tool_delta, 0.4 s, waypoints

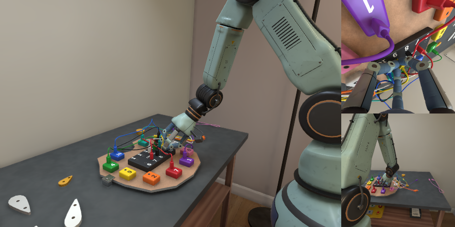R -13 323 685, -62 78 -7, -77 -62 -15, 1, tips 0 -5 143, 11 2 145, -10 3 144. Base. Camera 1143, 1 27 96, 100 -3 0

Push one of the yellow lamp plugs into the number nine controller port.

R500493509501500500521t500517487i468486475m529486477
